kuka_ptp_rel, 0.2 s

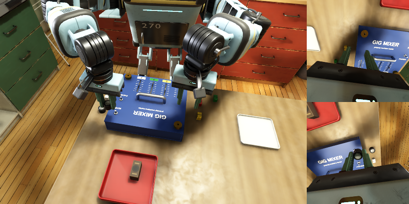R joints 135 21 -99 65 -77 93 52, 630 -162 951, -1 -2 -100, -15 -99 2, 26. L joints 127 12 -77 59 88 -105 -146, 625 93 975, -2 0 -100, -24 -97 1, 42. Torso joints 339. Base. Camera 1014 -5 1420, -65 -2 -76, -5 100 2

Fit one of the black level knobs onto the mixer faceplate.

R: PTP_REL {A1 -0.27, A2 0.01, A3 -0.10, A4 3.35, A5 -0.34, A6 -0.89, A7 3.22}
R: GRIP(0.4)
L: PTP_REL {A1 0.00, A2 0.05, A3 0.02, A4 0.15, A5 0.01, A6 -0.03, A7 0.10}
